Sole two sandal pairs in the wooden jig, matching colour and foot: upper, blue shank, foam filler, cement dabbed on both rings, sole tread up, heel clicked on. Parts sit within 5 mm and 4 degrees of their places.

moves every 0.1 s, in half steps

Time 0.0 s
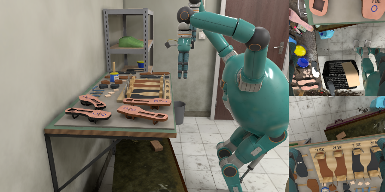C519 R574533614500600500483500401126t500425646i512574647m488574647e605511672 L540559496499600501518500598126t500575645i512426647m488426647e611523481

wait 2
L502500499
L503500496500498500500
L505502493503496501500
L509504491504494500500
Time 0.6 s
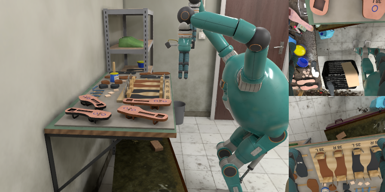C519 R574533614500600500483500401126t500425646i512574647m488574647e605511672 L541559495499600501516499599126t500575645i512426647m488426647e611524480

L510504490504494500500
L510504490505494502500e513508486
L511506487505492502500
L513508486507492501500
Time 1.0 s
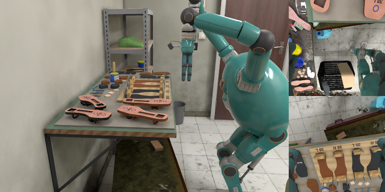C519 R574533614500600500483500401126t500425646i512574647m488574647e605511672 L543560493498600505511495599126t500575645i512426647m488426647e614526477

L514512488509490500500
L513516491509490500500
L514518492508492498500
L513520495510492497500
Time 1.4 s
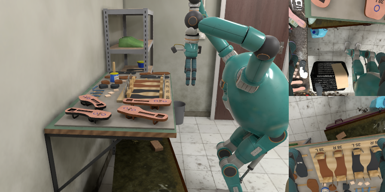C519 R574533614500600500483500401126t500425646i512574647m488574647e605511672 L546564491498599512504488599126t500575645i512426647m488426647e617531471

L512520500511492499500e504530475
L510522506512494498500e499536473
L507526510511496496500e497536477
L504526516509496495500e491534480
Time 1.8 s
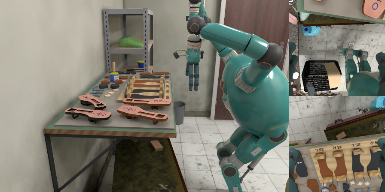C519 R574533614500600500483500401126t500425646i512574647m488574647e605511672 L548569492499598520499480598126t500575645i512426647m488426647e617538466

L503524523509496495500e488536482
L503524530509500495500e484536484
L501524536509502495500e482534487
L501520540508502493500e475530491
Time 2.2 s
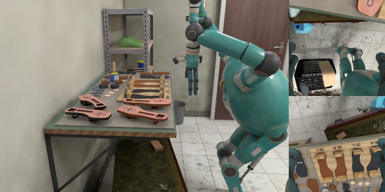C519 R574533614500600500483500401126t500425646i512574647m488574647e605510672 L549574499502596527498473596126t500575645i512426647m488426647e614545463

L502516545506504494500e470526496
L499512548503506496500e468524499
L501510552501506497500e464520501
L504508553500508496500
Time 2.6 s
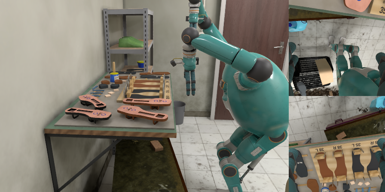C519 R574533614500600500483500401126t500425646i512574647m488574647e605511671 L549577509507596529501471596126t500575645i512426647m488426647e607551462

L506502553498508496500
L506500553496508497500e466504514
L508496553494508501500e466498514
L512494555492510502500e467490518
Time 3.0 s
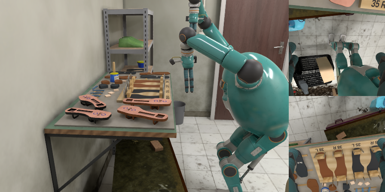C519 R574533614500600500483500401126t500425646i512574647m488574647e605511671 L551577521509596525506474596126t500575645i512426647m488426647e599552465

L513494550492508502500e469488519
L512492543490508503500e474484519
L512492539490506503500e477482520
L515490535489506504500e478482519
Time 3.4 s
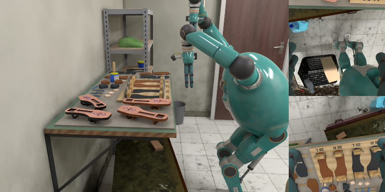C519 R574533614500600500483500401126t500425646i512574647m488574647e605511671 L554575531509598517512482598126t500575645i512426647m488426647e593549469

L514490531489506506500e483480518
L513490527489504506500e488478516
L513490525489502506500e489478517
L513492520491502505500e492482514
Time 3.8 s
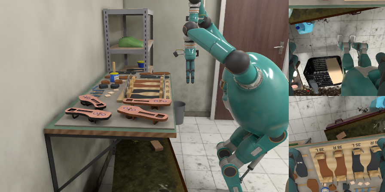C519 R574533614500600500483500401126t500425646i512574647m488574647e605511671 L557573537505600508516491598126t500575645i512426647m488426647e590544473

L513492516491502505500e493482513
L511492512493502504500e495484512
L508494511493502504500e497484511
L507496508495500503500e499486510
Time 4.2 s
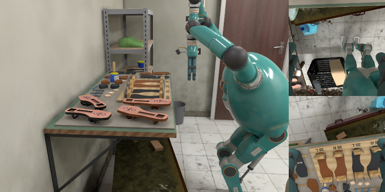C519 R574533614500600500483500401126t500425646i512574647m488574647e605511672 L559571540502600502517497598126t500575645i512426647m488426647e589540475

L506496506496500502500
L504498503496500502500
L501500502
hold
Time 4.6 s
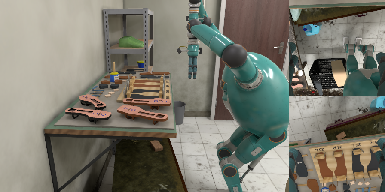C519 R574533614500600500483500401126t500425646i512574647m488574647e605511671 L560571541500600500517500598126t500575645i512426647m488426647e588539476

L500500500
hold
hold
R501506511 Lt500493500i500507500m500507500
R503514523 L500498500t500488500i500512500m500512500
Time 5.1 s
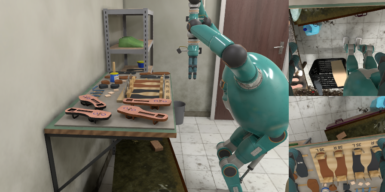C519 R574534615500600500483500401126t500425646i512574647m488574647e605511672 L560571540500600500517500598123t500571646i512431647m488431647e588539476

R507528542 Lt500489500i500511500m500511500
R510540561 Lt500491500i500511500m500511500
R513548577e523530583 Lt500493500i500511500m500511500
R514554588e531536590 Lt500494500i500511500m500511500
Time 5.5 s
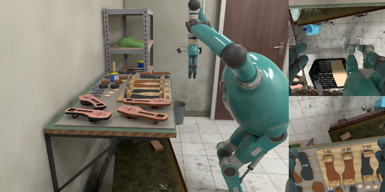C519 R576543629500600500483500401126t500425646i512574647m488574647e608516686 L560571541500600500517500598096t500559646i512445647m488445647e588539476

R516558592e534542588 Lt500494500i500511500m500511500
R516560592e539546584 Lt500494500i500510500m500510500
R516560592e545548578 Lt500493500i500504500m500504500
R516558592e548548572 Lt500492500i500503500m500503500
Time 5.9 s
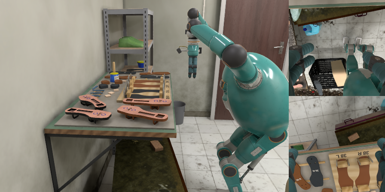C519 R580556650500600500483500401126t500425646i512574647m488574647e617526705 L560571541500600500517500598079t500551646i512455647m488455647e588539476

R516558592e552550567 Lt500501500i500502500m500502500
R515556590 Lt500490500i500512499m500512499
R513552579 Lt500497500i500501500m500501500
R511544567 Lt500496499
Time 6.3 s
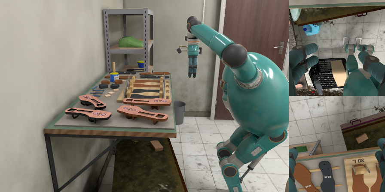C519 R583568668500600500483500401126t500425646i512574647m488574647e629537718 L560571541500600500517500598068t500545646i512460647m488460647e589539476

R508530548
R505518529
R502508512
hold
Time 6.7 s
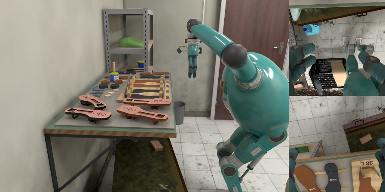C519 R584571674500600500483500401126t500425646i512574647m488574647e634541722 L560571541500600500517500598071t500545645i512457647m488457647e589539476

hold
B500500499
B501500492
B503501479
B505502464
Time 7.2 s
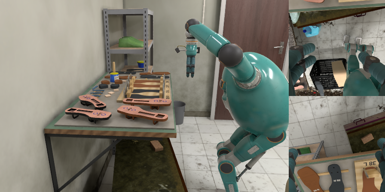C519 R587571677500600500479500402126t500425646i512574647m488574647e637541722 L557571545500600500521500598071t500545645i512457647m488457647e585539478

R498500501 B506502451
B507502440
B509502433
B509503429
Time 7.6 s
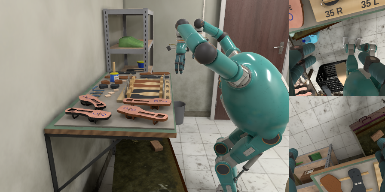C519 R601571689500600500461500408126t500425646i512574647m488574647e657541725 L547571565500600500539500592071t500545645i512457647m488457647e564539493

B509503429
B509502432
B508502439
B506502449
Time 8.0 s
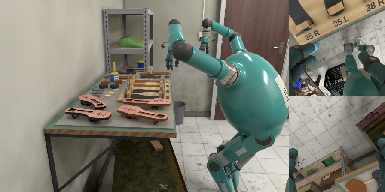C519 R618571699500600500444500417126t500425646i512574647m488574647e681541723 L541571588500600499557500582071t500545645i512457647m488457647e542539515

B505501461
B503501475
hold
hold
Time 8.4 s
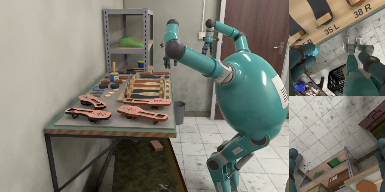C519 R623571702500600500439500421126t500425646i512574647m488574647e691541721 L540571596500600500562500579071t500545645i512457647m488457647e535539526

hold
hold
hold
L495502491
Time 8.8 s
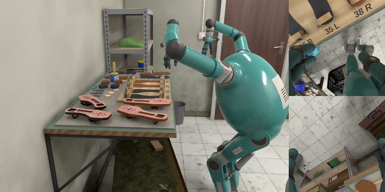C519 R623571702500600500439500421126t500425646i512574647m488574647e690541721 L540571595500600500561500579071t500545645i512457647m488457647e535539525

L491504480
L485510460500498500500
L478516443500496500500
L469522426500494500500
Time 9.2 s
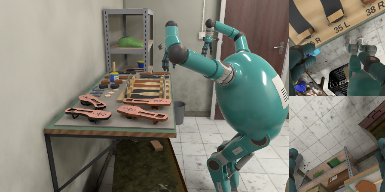C519 R623571702500600500439500421126t500425646i512574647m488574647e690541721 L536573585500600500560500580071t500545645i512457647m488457647e537543518

L463524411500494500500
L462526405500494500500
L462526405
L460526406500496500500
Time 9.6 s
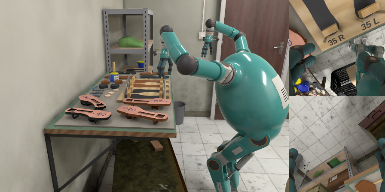C519 R623571702500600500439500421126t500425646i512574647m488574647e690541721 L527579565500600500557500582071t500545645i512457647m488457647e546552502

L459526404500494500500
L461528403498494501500
L462528405498494501500e557514458
L462526405500494500500e563500461
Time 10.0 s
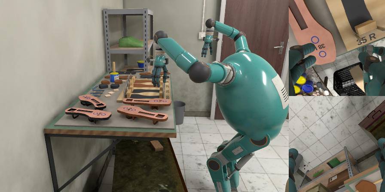C519 R623571702500600500439500421126t500425646i512574647m488574647e690541721 L518585543500600500553500585071t500545645i512457647m488457647e558559490

L460524406500494500500e562482471
L460524406498494501500e557474478
L460526406499494503500e547478486
L459526404499494503500e533492489
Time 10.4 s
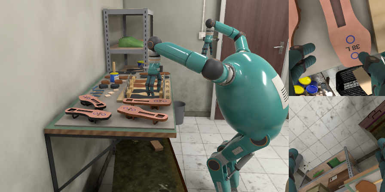C519 R623571702500600500439500421126t500425646i512574647m488574647e690541721 L509591522500600500549500587071t500545645i512457647m488457647e570554485

L459526404500494500500e517500493
L460526406500494500500e507502496
L462526409498494501500e502502499
L467524422499496503500e498500501
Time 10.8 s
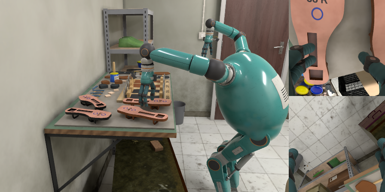C519 R623571702500600500439500421126t500425646i512574647m488574647e690541721 L501596502500600500545500589071t500545645i512457647m488457647e572555485

L473520437499496503500e494502501
L482516458
L489512476
L496506489
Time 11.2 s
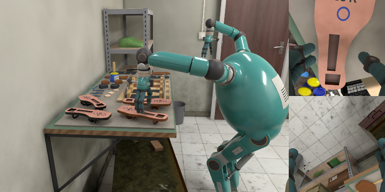C519 R623571702500600500439500421126t500425646i512574647m488574647e691541721 L497599493500600500544500590071t500545645i512457647m488457647e571555485

hold
hold
hold
L496514497
L494526494499498498500
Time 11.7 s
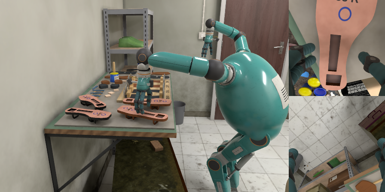C519 R623571702500600500439500421126t500425646i512574647m488574647e690541721 L497600493499600500544501590071t500545645i512457647m488457647e571555485

L495532496
L497530499
L501518502
hold
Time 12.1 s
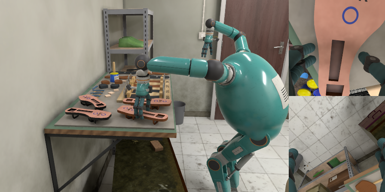C519 R623571702500600500439500421126t500425646i512574647m488574647e690541721 L496606493500600499543501590071t500545645i512457647m488457647e571555485

hold
hold
L499502498501500502500t500495500i500505500m500505500
L499502498499502503500
Lt500495500i500505500m500505500
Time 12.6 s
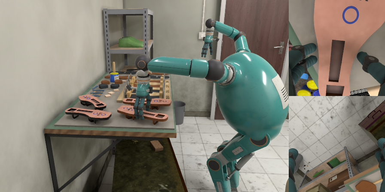C519 R623571702500600500439500421126t500425646i512574647m488574647e690541721 L496607492499600499543501590064t500541645i512460647m488460647e571555485

Lt500495500i500505500m500505500
Lt500495500i500505500m500505500
Lt500500501i500505500m500505500
Lt500494499i500505499m500505499
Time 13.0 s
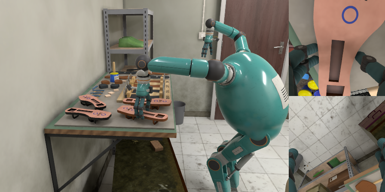C519 R623571702500600500439500421126t500425646i512574647m488574647e690541721 L496606492499600499544501590059t500539646i512463647m488464647e571555485

Lt500480496i500514497m500513497
Lt500468491i500522495m500521495
L501498502t500466489i500524494m500524494
L501486502t500465488i500527493m500526493
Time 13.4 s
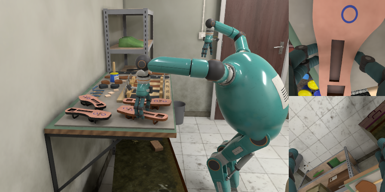C519 R623571702500600500439500421126t500425646i512574647m488574647e690541721 L496606492499600499544501590054t500536645i512465647m488465646e571555485

L502470504
L501446518500498500500e493498504
L501430536500496500500t500467489e486498508
L502436563500494500500
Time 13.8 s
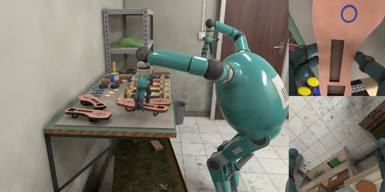C519 R623571702500600500439500421126t500425646i512574647m488574647e690541721 L497596496499600499542501591054t500536645i512465647m488465646e570554485

L504454587500492500500
L504474600500492500500e481480515
L505490605500490500500e477484517
L505496605500490500500e469492519
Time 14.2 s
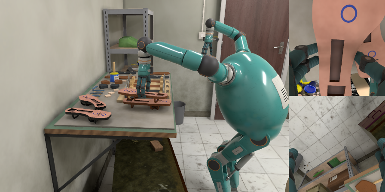C519 R623571702500600500439500421126t500425646i512574647m488574647e690541721 L498589517498600499536502593054t500536645i512465647m488465646e565551489

L505496605500490500500e461500521
L505496605501490502500e454504525
L505496606501490502500
L505496605502490499500
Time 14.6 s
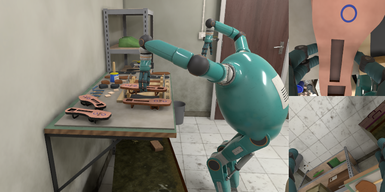C519 R623571702500600500439500421126t500425646i512574647m488574647e690541721 L499589540498600498529502596054t500536645i512465647m488465646e555551494

L505496605502492499500
L503496606501492502500
L503496606501490502500
L505498605501490502500
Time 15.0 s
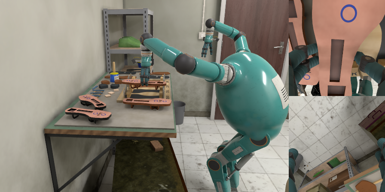C519 R623571702500600500439500421126t500425646i512574647m488574647e690541721 L500588564498600499523502597054t500536645i512465647m488465646e543552505

L505498605500490500500
L505498605500490500500e449502573
L503500606501490502500e453500578
L503500606501490502500e458500582
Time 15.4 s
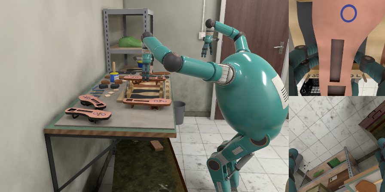C519 R623571702500600500439500421126t500425646i512574647m488574647e690541721 L501588587497600499515502599054t500536645i512465647m488465646e531553522

L505502605501490502500e463500586
L505502605501492502500e469500590
L505504605501492502500e475500591
L503508598501490502500e482500587
